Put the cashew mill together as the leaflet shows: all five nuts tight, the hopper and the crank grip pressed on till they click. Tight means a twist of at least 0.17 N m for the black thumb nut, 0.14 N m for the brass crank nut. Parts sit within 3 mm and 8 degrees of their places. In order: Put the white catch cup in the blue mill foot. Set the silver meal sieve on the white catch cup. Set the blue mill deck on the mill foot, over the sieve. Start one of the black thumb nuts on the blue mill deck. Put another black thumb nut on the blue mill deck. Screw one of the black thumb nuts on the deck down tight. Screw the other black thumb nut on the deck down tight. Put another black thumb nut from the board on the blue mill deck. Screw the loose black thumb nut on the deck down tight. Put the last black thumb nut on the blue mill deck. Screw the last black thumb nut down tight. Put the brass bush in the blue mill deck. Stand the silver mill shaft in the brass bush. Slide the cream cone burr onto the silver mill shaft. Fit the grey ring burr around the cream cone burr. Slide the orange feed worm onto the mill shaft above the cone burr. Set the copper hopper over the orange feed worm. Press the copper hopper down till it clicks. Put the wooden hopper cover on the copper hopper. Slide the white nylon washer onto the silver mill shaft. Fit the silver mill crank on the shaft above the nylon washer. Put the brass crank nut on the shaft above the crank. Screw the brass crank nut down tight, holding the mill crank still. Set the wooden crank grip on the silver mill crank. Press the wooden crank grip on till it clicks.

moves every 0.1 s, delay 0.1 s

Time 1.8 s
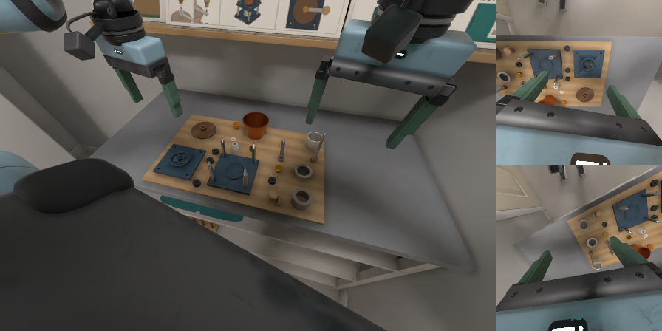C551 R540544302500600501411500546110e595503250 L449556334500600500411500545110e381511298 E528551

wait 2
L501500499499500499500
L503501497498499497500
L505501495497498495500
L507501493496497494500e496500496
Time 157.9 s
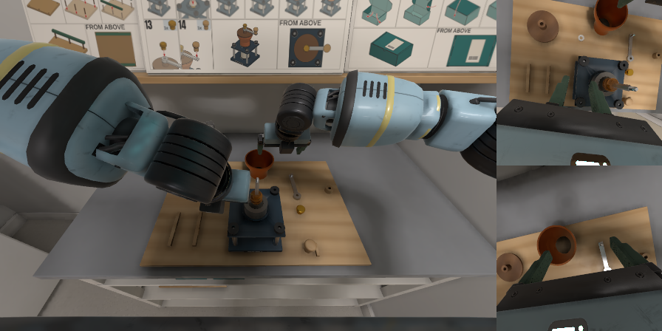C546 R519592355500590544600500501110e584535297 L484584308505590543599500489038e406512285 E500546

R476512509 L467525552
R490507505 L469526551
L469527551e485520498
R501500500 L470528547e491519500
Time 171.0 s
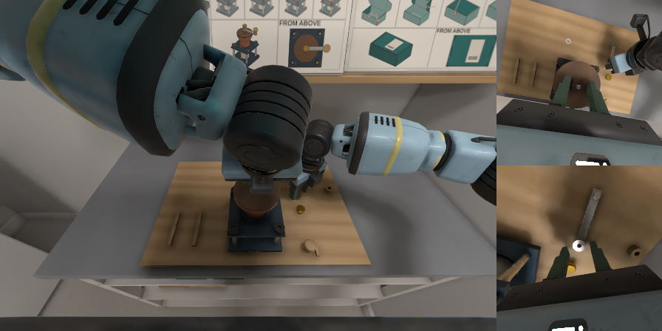C546 R540617330500600500584500555040e604547290 L505570308499591543600500502032e431500286 E500546

R500506501 L496509544496500500500e495517509
L493522552496500500500e497523512
L489536550496500500500e496530514
Re500497500 L485546543496500500500e495534515
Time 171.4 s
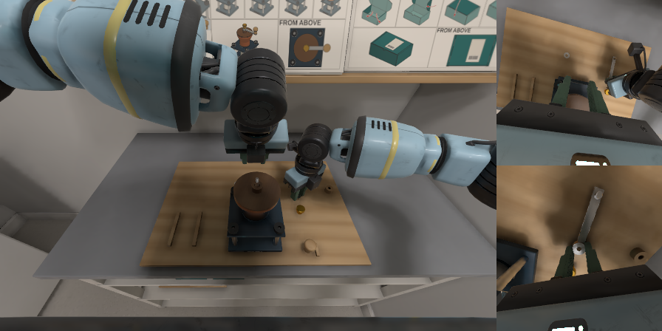C546 R540619330500600500584499555022e603548290 L501578328499593536600501502032e429509291 E500546

L483554534495500499500e494535513
R500501500 L482556526495500499500
L481557519494500500500
L482553514494500500500
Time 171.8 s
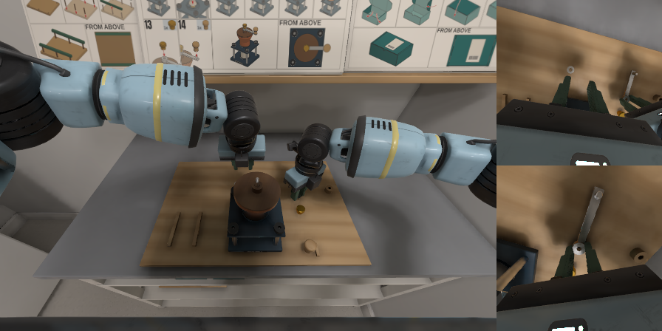C546 R540619330500600500584499555022e603547290 L495599339499596529600500502032e427521295 E500546

L488542509495500500500
L495529506497500500500
L500514503e503507501
L500504501499500500500e502500500
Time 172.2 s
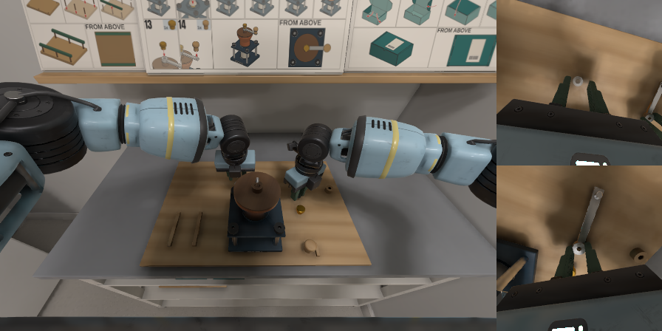C546 R540619330500600500584500555022e603547290 L490615343499597522600500502032e427534297 E500546

hold
L500500500500500500500
L500501500
L500506500
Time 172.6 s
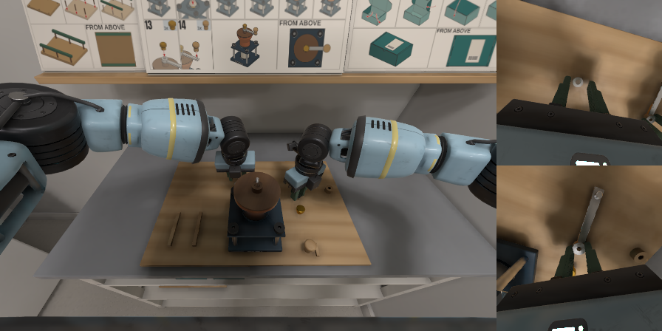C546 R540619330500600500584499555022e603547290 L490616343499598522600500502032e427534297 E500546

L500512499
L500513499
L500510500500500500468
L500506500
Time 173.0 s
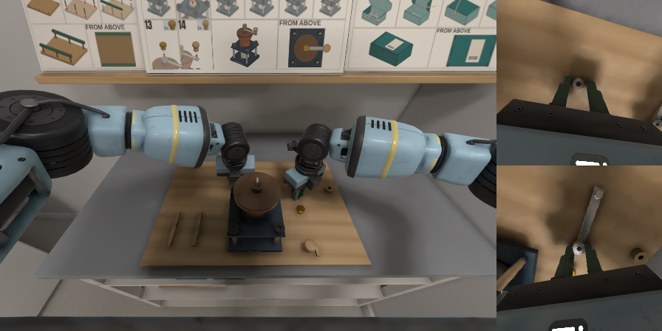C546 R540619330500600500584500555022e603547290 L490620343499598522600500502027e427537297 E500546

hold
hold
hold
hold
L501488497
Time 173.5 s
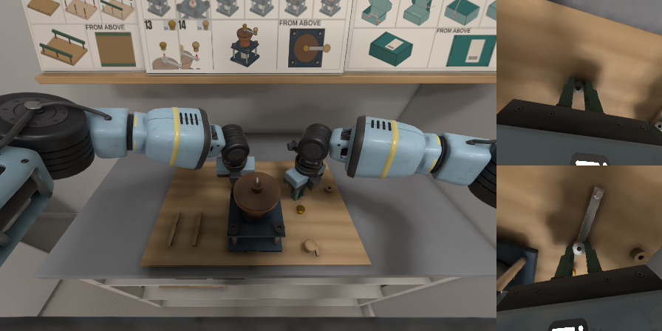C546 R540619330500600500584500555022e603547290 L490621343499598522600500502019e428537298 E500546

L503474494
L506459488e496472496
L508450481e495467494
L508444478e495465492
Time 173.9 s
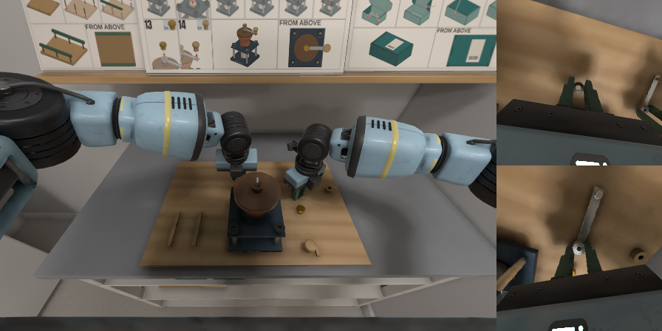C546 R540619330500600500584499555022e603547290 L492608339499597522600500502019e426531297 E500546

L507441476e496464491
L508441474e496466489
L509443471e497468488
L511446466e501468487
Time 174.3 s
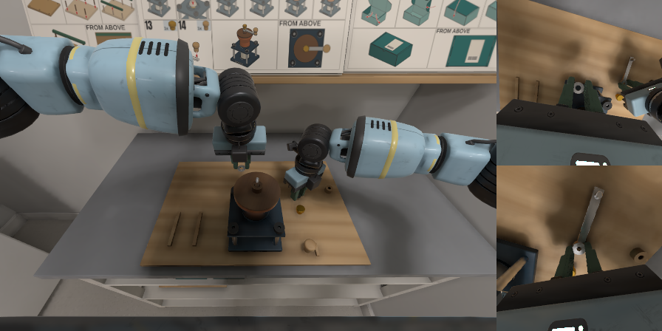C546 R540619330500600500584499555022e603547291 L496580327499597523600500502019e424512291 E500546

L513454461e503471487
L515464459e507474488
L515478460e509479490
L512494470
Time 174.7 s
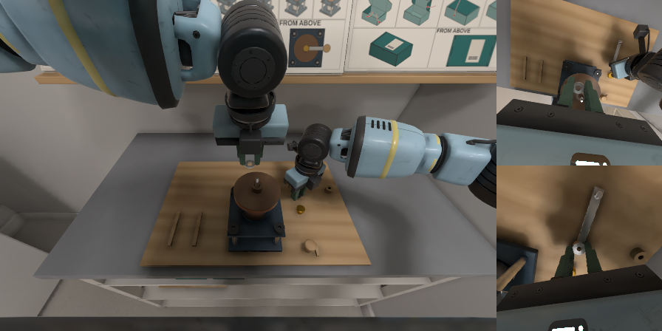C546 R540619330500600500584500555022e603547291 L502564310499597522600501502019e427501286 E500546

L508504482
L503506493
L501502498
hold
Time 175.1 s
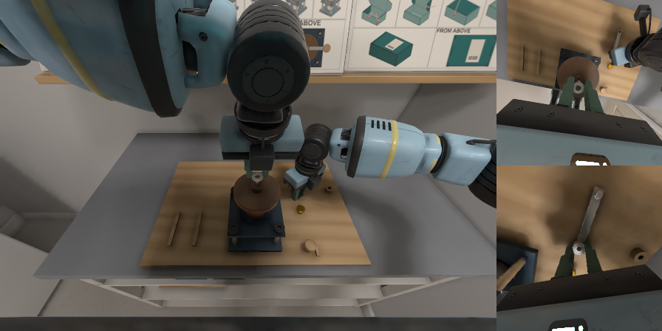C546 R540619330500600500584499555022e603547290 L504565305499598522600501502019e429500286 E500546

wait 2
L500502503
L500503505
L501503505
L501503504
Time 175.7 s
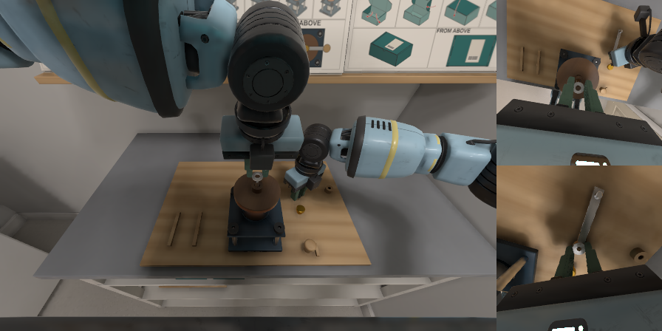C546 R540619330500600500584500555022e603547290 L504566306499598522600501502019e429501286 E500546

L500505502
L500506501
L500506500
L500505500
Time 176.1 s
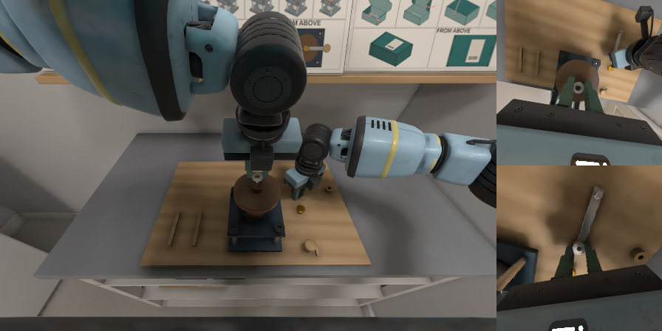C546 R540619330500600500584500555022e603547290 L504567307499598522600501502019e429502287 E500546

L500505500
L500506500
L500506500
L500506500
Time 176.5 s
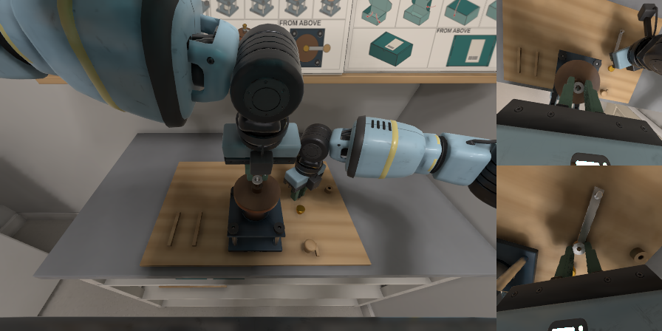C546 R540619330500600500584500555022e603547290 L504570307499598522600501502019e429503288 E500546

L500505500
hold
hold
L500503500
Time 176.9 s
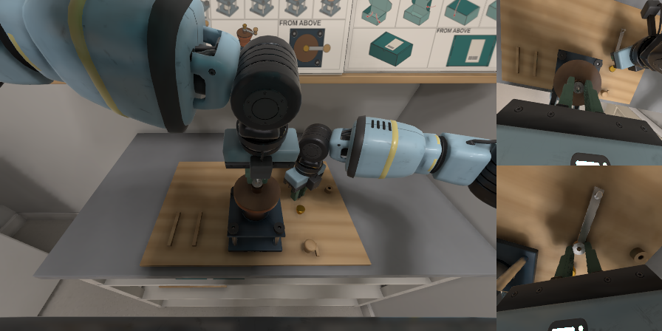C546 R540619330500600500584500555022e603547290 L504572306499598522600501502019e429504288 E500546

L500504500500500500510
L500503500
hold
hold
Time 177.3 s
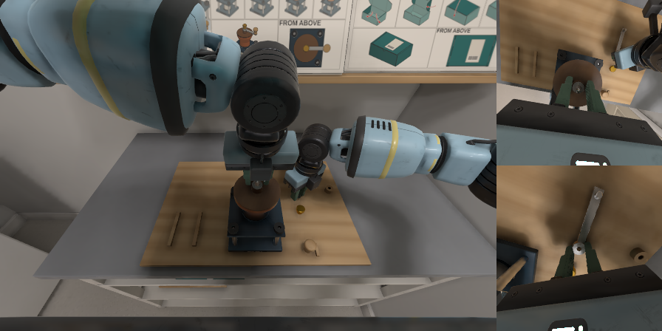C546 R540619330500600500584500555022e603547290 L504573306499598522600501502029e429505288 E500546

R500499500 L500499500
R499490499500503500500 L500491501500497500500e500494497
R496479497500508500500 L499481502500492500500e501487493
R491467494501514500500 L496477503499481500500e503487493
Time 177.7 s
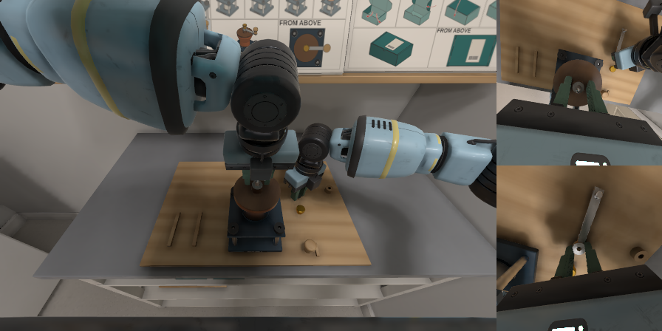C546 R540617330500600500584500553022e604546290 L504571306499598522600501504029e429504288 E500546

R486460489500518500500 L492479503497471499500e503488493
R482454488500521500500 L486484503497464499500e500487492
R480454486500523500500 L480489502497460499500e495489492
R479455486500524500500 L475495501498460499500e489492493
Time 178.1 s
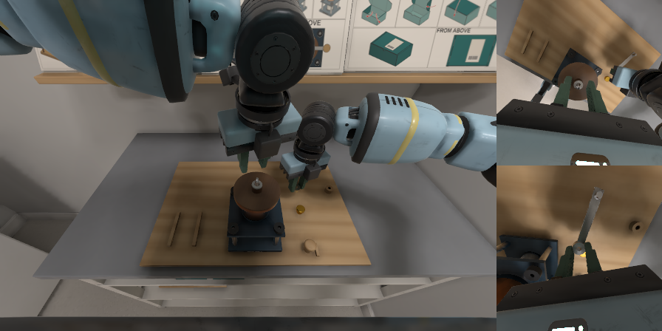C546 R534601326500600501595500530022e602538291 L501562308492598517591500542029e430498285 E500546

R479457486499526500500 L472500499498460499500e484493493
R479459486499528500500 L470504497498461498500e479495493
R478462486500529500500 L468507496498463497500e476497493
R478465485500530500500 L467509496499463498500e472499492
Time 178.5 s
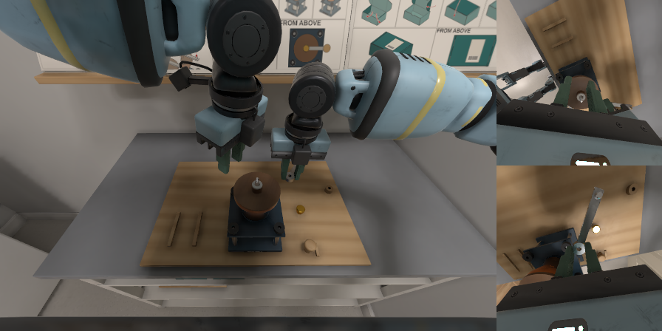C546 R525582319500600501600500491022e597528292 L489562307486599508551500586029e424495281 E500546

R477466485500531500500 L466509495499463498500e472498490
R476471484500532500500 L466511495499464498500e468506492
R474473483500532500500e479476499 L466510495500465498500e464511493
R475480481499531500500e479479498 L465511495500465498500e464512491
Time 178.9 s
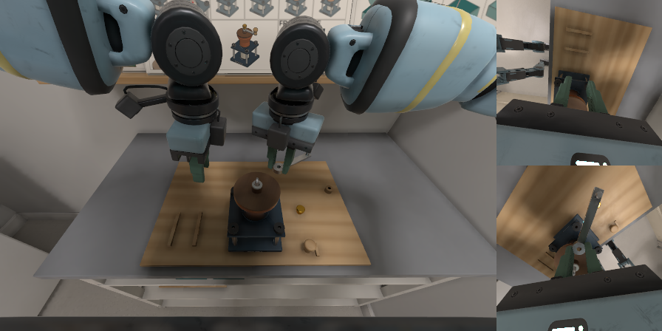C546 R515567313500600501585501447022e589518292 L475566305488599499498500600029e411495277 E500546

R477485482500528500500e481482498 L465508496501464498500e463514489
R483497486500522500500e487491500 L465509496501464498500e463517487
R490503492500515500500e492495500 L466507497501464498500e462519485
R496505496499508500500 L467505497501464498500e466516483
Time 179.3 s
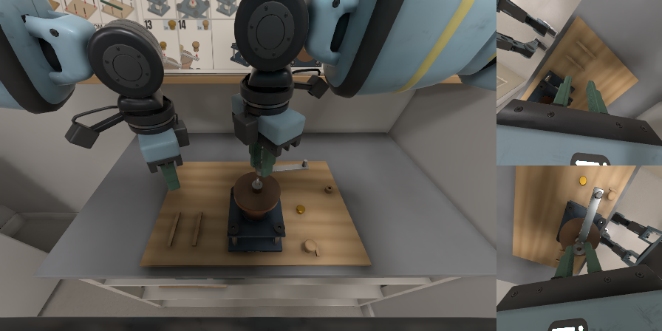C546 R505561305500600501555501416022e581510292 L458570302494600495441500581029e391504271 E500546

L468502498502463498500e468516481
L470500499502462499500e472515481
L472499500502461499500e476513481
L477497502502463500500e480513485
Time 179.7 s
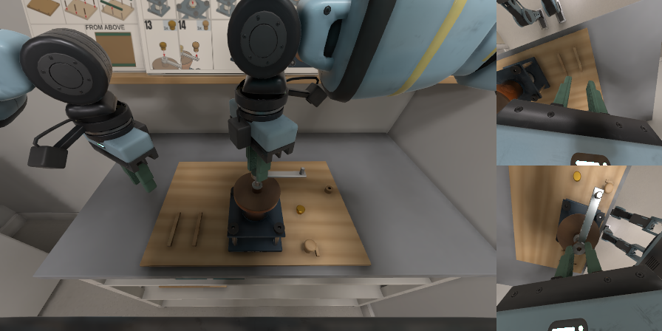C546 R505562304500600500551500414022e581510292 L445571302498600496410500543029e380509264 E500546

L482497503502465500500
L489501502502472500500
L495503502501481500500
L499502501500490500500
